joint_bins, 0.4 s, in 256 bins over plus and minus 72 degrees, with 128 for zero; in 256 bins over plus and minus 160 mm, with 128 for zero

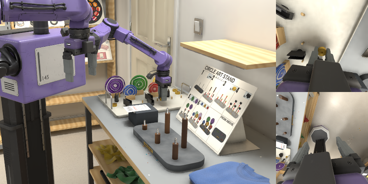R joints 146 39 62 111 98 106 -154, 404 -128 359, 0 0 -100, 0 -100 0, 94. L joints 69 119 83 106 -66 -74 66, 244 617 48, 0 0 -100, 86 -51 0, 27. Torso joints 744. Base. Camera 1250 -943 665, -57 76 -30, 80 60 0

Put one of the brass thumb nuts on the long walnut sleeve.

128 127 128 128 128 128 128 255 122 128 150 155 133 113 169 52 128 128 128 128
